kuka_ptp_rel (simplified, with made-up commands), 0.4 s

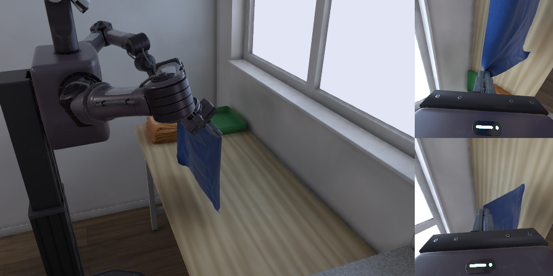R joints 114 56 -105 137 -75 -27 78, 458 -173 365, 65 2 -76, -76 -2 -65, 2. L joints 110 66 -100 140 -78 -27 74, 446 218 365, 65 1 -76, -76 -3 -65, 2. Torso joints 830. Base. Camera 52 -1163 892, 31 83 -45, 93 -36 -1

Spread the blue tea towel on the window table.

R: PTP_REL {A1 0.85, A2 0.30, A3 0.42, A4 2.20, A5 -1.38, A6 0.10, A7 2.16}
R: GRIP(1.4)
L: PTP_REL {A1 0.79, A2 0.68, A3 0.45, A4 2.25, A5 -1.27, A6 0.22, A7 1.83}
L: GRIP(0.5)
SET_base({forward 4.1, left 0.0, turn_left -0.03})
